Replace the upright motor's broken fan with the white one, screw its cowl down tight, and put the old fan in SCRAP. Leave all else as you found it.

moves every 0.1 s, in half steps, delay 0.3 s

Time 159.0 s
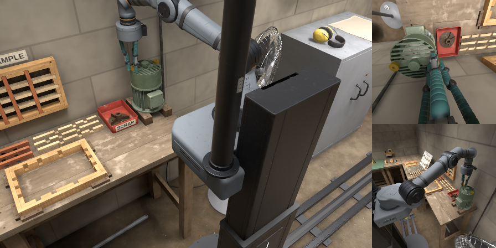C539 R439665545500600501450500413024e485588509

hold
hold
hold
hold
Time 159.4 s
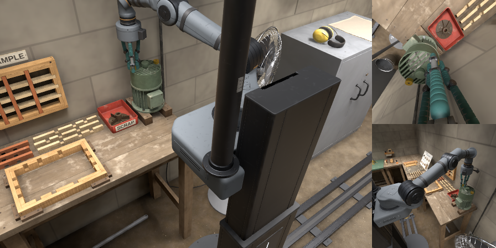C539 R439665545500600500419500441024e486590509

R500502500499452498510
R500498500499402498508
R500496500500384500500
R500498500500382500500
R500498500500382500500
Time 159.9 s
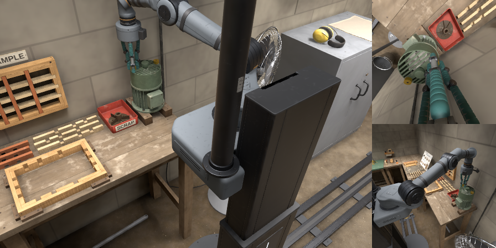C539 R439665545500600500437500422029e485588509

R497500499500382500500e501492497
R498500501502382499500
R502500499502384499500
R502498499499384498500
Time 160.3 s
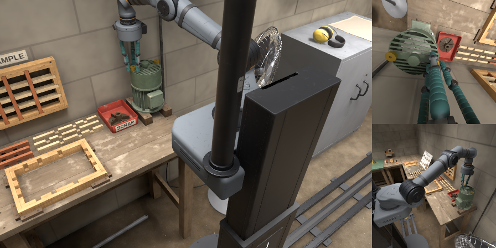C539 R439664545500600500521500402032e485585509

R500500500499382498500
R498502501500380500500e501500502
R500500500500382500500
R503500501500384500500
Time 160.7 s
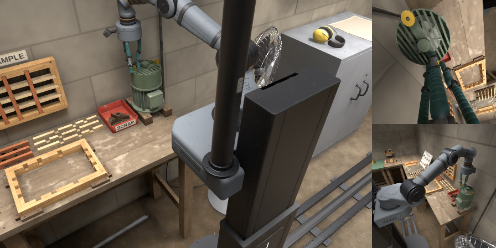C539 R439664545500600500590500455032e484582509

R500500500500384500500
R497500499501382497500
R497500499501382497500
R500500500500384500500e500498500
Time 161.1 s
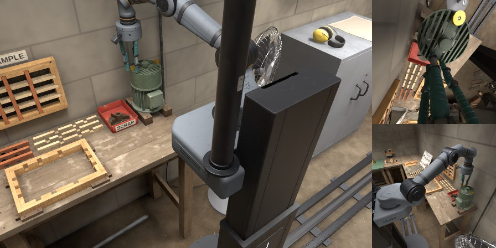C539 R439665545500600500591500542032e485581509

R503500501500382500500
R503500501499382498500
R500498500499382498500
R499500498502384499500
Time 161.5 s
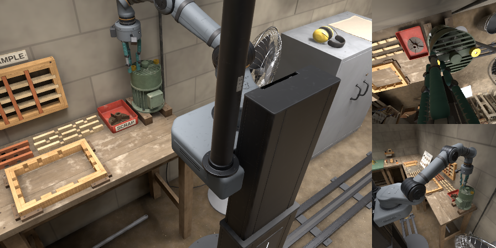C539 R439665545500600500523500597032e484580508

R500500500502384499496e502502499
R502500499499382498500
R501502502499398498487
R498502501500482500500
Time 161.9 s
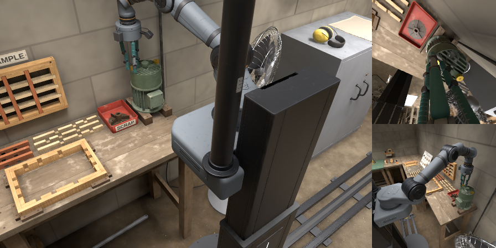C539 R438664544500600500438500579032e484579508

R500500500500572500500
R500500500501612502500
R500500500501618502494e504508500
R500500500500618500500
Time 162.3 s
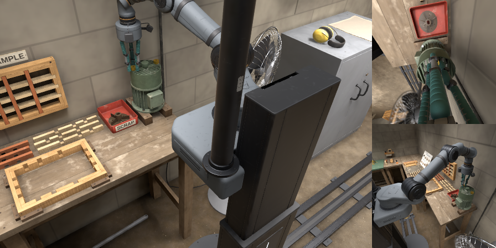C539 R439665545500600500413500550025e483579509

R500500500498618501500
R500500500499618503500
R500500500501618502500
R500500500501618502500e504508500
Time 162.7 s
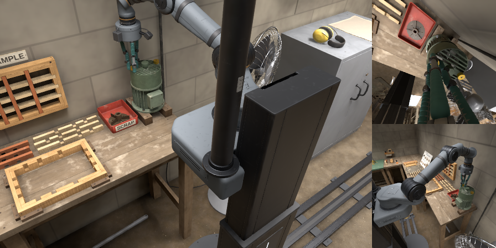C539 R439665545500600500485500599024e484580509

R500500500501618502500
R500500500501618502500
R500500500501618502500
R500500500501618502500e506508499
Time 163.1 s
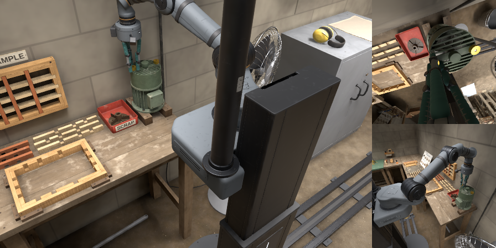C539 R439665545500600500568500573024e484581509

R500500500501618502500
R500500500501616502500
R500500500501618502500
R500500500501618502500e506510499
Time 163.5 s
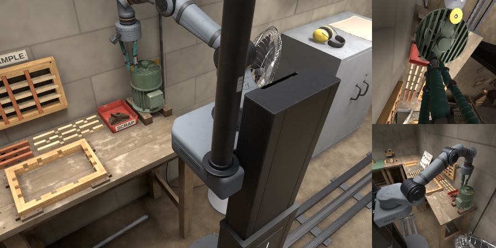C539 R439665545500600500600500492024e484583509

R500500500501618502500
R500500500501618502500
R500500500501618502500e504512500
R500500500501618502500
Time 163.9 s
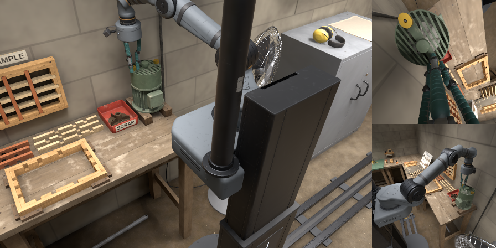C539 R439665545500600500556500417024e485584509

R500500500501618502509
R500500500501618502500e503518501
R500500500501610502500
R500500500498568501500
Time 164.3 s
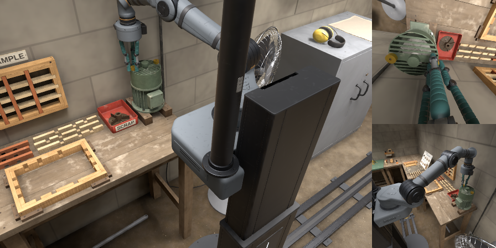C539 R439665545500600500470500405024e485587509

R500500500498524501500
hold
hold
hold
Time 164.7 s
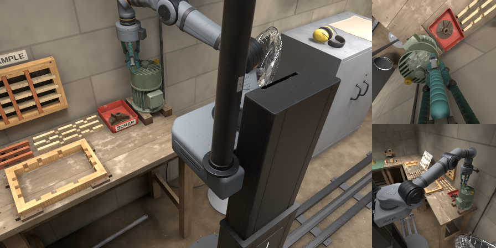C539 R439665545500600500419500441024e486589509

hold
R500500500500450500510
R500500500500400500508
R500500500502384499500
R500498500502382499500
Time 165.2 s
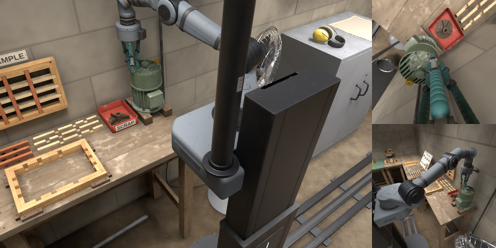C539 R439665545500600500422500437024e486589509

R500498500499382498500
R498500501499382498500e497494499
R498502501500382500500
R500500500500382500500
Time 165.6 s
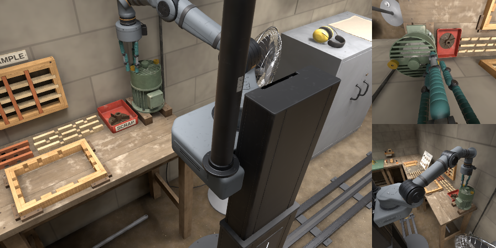C539 R439665545500600500499500400033e485585509

R500498500500384500500
R500500500500384500500
R500500500502382499500e499496498
R500500500502382499500
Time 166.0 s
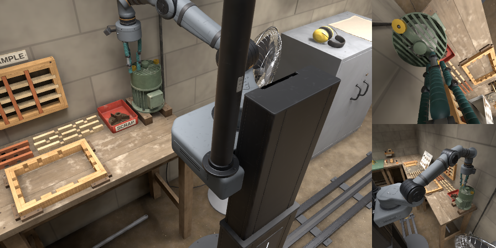C539 R439665545500600500578500437033e484583509

R500500500499384498500
R500500500499382498500
R499500498500382500500
R500500500500382500500e501500502
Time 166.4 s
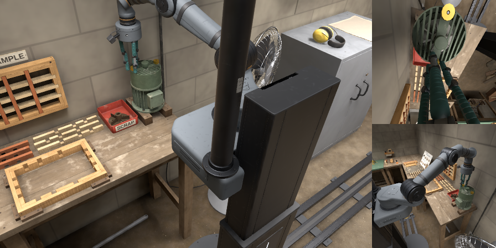C539 R439665545500600500598500521033e484582509

R502500499501382497500
R500500500501382497500
R498500501499382498500
R500500500500384500500
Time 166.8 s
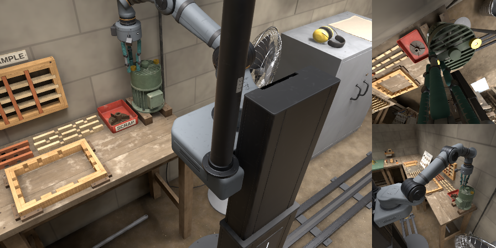C539 R439665545500600500544500590033e484580508

R503500501500384500500
R502500499499382498496e498504501
R497500499501382497500
R498500501502398499487
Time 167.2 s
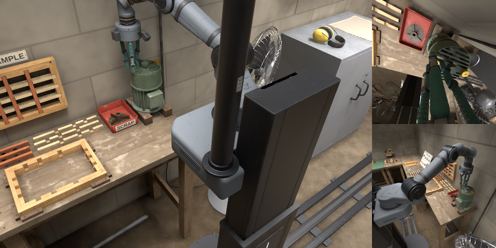C539 R439665545500600500457500590033e484579508

R500500500500482500500
R501500502500570500500
R500500500500612500500
R500500500501620502500e504506500
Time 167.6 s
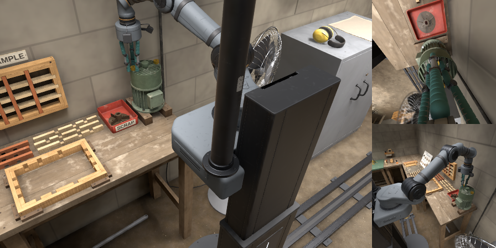C539 R439665545500600500407500537025e483579508

R500500500499618503494
R500500500499616503500
R500500500501618502500
R500500500501618502500e504508500
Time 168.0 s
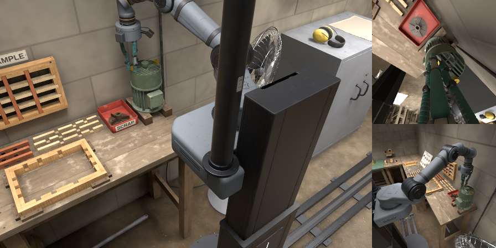C539 R439665545500600500463500593024e483580509

R500500500501618502500
R500500500499618503500
R500500500499618503500
R500500500501618502500e506508499
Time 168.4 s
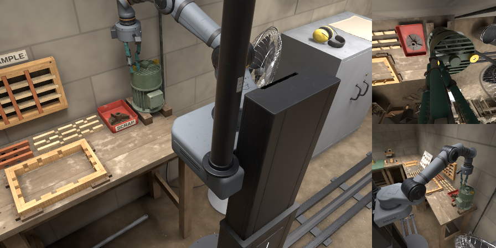C539 R439665545500600500550500587024e484581509

R500500500501618502500
R500500500501618502500
R500500500501618502500
R500500500500616500500e503512501
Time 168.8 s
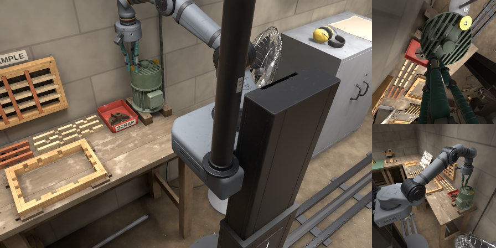C539 R439665545500600500599500515024e484582509

R500500500500618500500
R500500500501618502500
R500500500501616502500
R500500500501618502500e503514501
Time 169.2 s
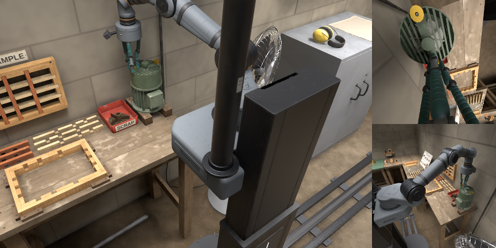C539 R439665545500600500573500432024e485584509

R500500500501618502500
R500500500501618502509
R500500500501618502500
R500500500501608502500
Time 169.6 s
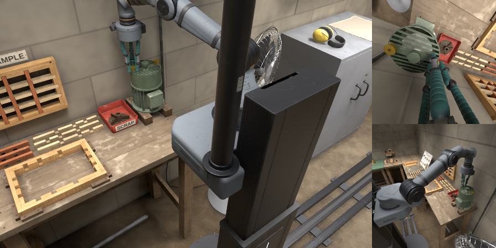C539 R439665545500600500492500400024e485586509

R500500500498568501500
hold
R500500500500504500500
hold
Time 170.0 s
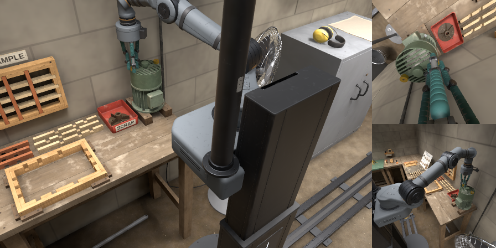C539 R439665545500600500422500438025e485588509

hold
hold
R500500500500450500510e502500499
R500500500500400500508
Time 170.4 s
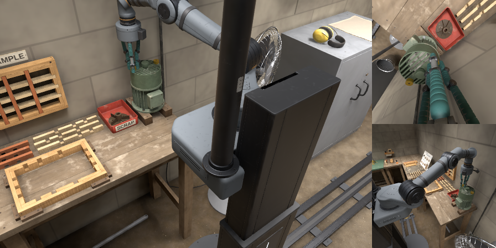C539 R439665545500600500419500442025e485588509

R500500500500384500500
R498500501502382499500
R500500500502382499500
R500498500500380500500e498492501
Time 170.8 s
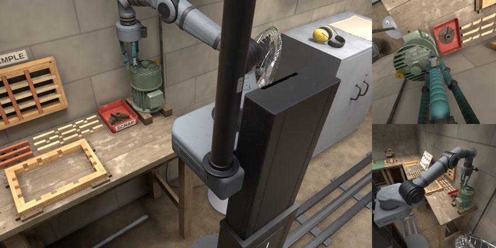C539 R439665545500600500466500406033e485587509

R500500500499382498500
R500500500501384497500
R498500501500384500500
R500500500500382500500
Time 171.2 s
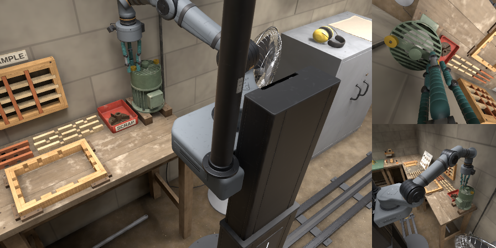C539 R439665545500600500553500415033e485584509

R500500500500382500500e502494499
R499500498500382500500
R500500500500384500500
R500500500501382497500
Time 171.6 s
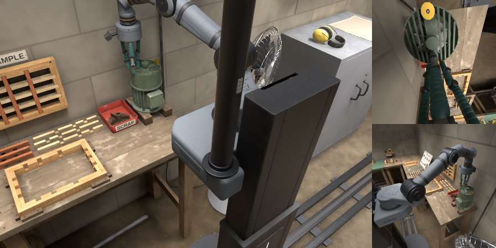C539 R439665545500600500599500488033e484582509

R500500500501382497500e497502499
R500500500499382498500
R502500499500384500500
R500500500500384500500
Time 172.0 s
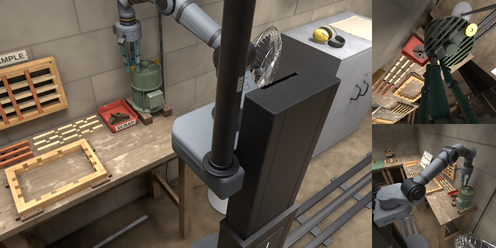C539 R438665545500600500571500570033e484581509

R500500500499382498500
R500500500499382498500
R500500500502382499500
R500500500502382499496e501500497
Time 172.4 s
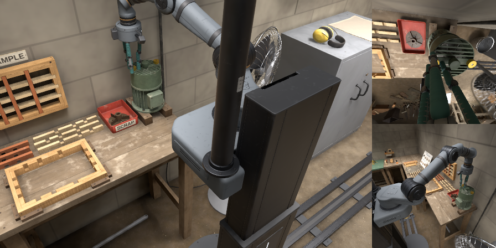C539 R439665545500600500490500599033e483580509

R500500500500382500500
R500500500499398498487
R498500501500482500500
R500500500500570500500
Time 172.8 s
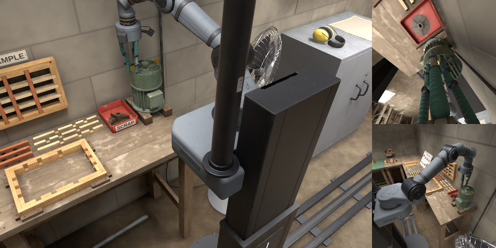C539 R439665545500600500416500554029e484579509

R500500500500612500500e503510501
R500500500500620500494
R500500500501618502500
R500500500501616502500
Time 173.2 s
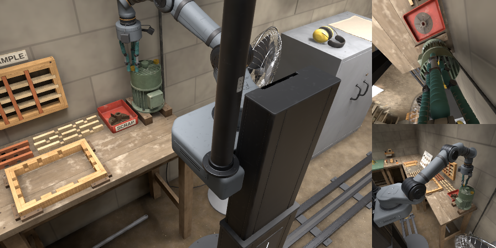C539 R439665545500600500434500576024e483579509

R500500500501618502500
R500500500499618503500
R500500500499618503500e505508502
R500500500498618501500
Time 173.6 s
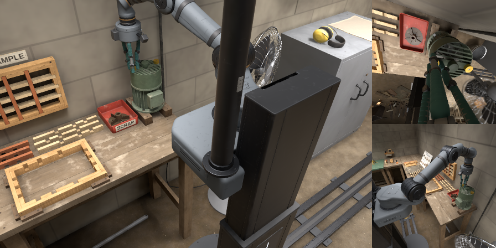C539 R439665545500600500518500598024e484580508

R500500500501618502500
R500500500501618502500e506506499
R500500500501618502500
R500500500501618502500
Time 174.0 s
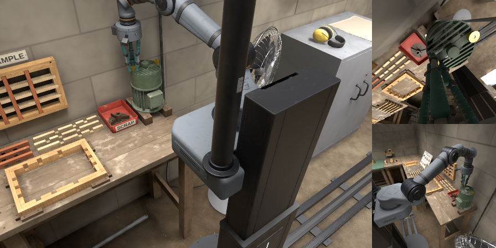C539 R439665545500600500588500547024e484581509

R500500500499618503500
R500500500499618503500e505516504
R500500500500618500500
R500500500500618500500
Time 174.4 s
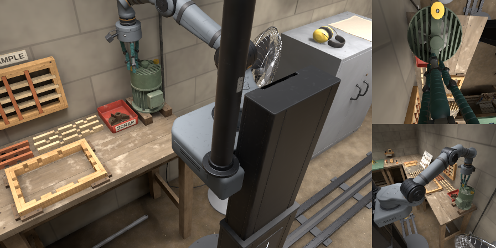C539 R439665545500600500592500460024e485582509

R500500500501618502500
R500500500501618502500
R500500500501618502500
R500500500499616503509e505516502
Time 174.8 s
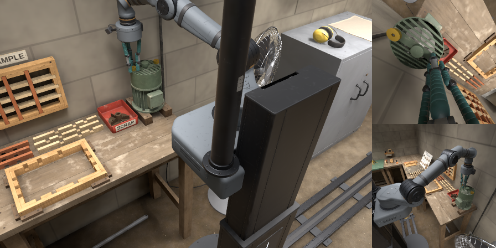C539 R439665545500600500526500403024e485585509

R500500500499618503500
R500500500500610500500
R500500500500568500500
R500500500500524500500
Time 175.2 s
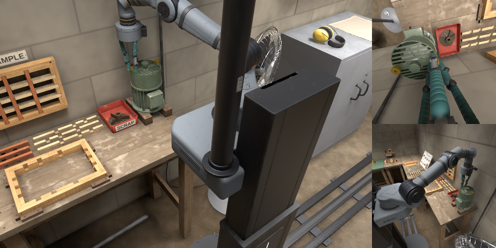C539 R439665545500600500441500420024e486588509

hold
hold
hold
hold
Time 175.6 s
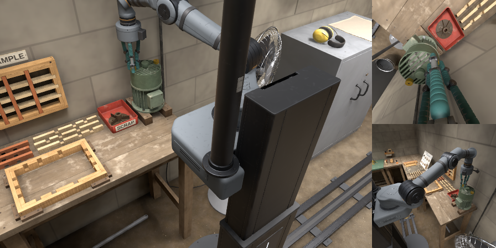C539 R439665545500600500419500441025e486589509

R500500500500452500510
R500500500500402500508
R500500500500386500500
R500500500502386499500e499492498
R500500500502386499500
R500500500499384498500
